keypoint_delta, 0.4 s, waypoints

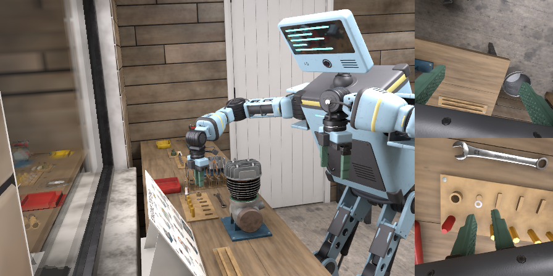R -68 579 1614, 1 100 1, 53 0 -85, 23. L 359 369 1089, 0 100 1, 19 1 -98, 110. Base. Camera 672, -1 23 97, 100 6 0

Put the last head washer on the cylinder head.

R492532513503500503494500498 L502501501497500498496501498 B500500500
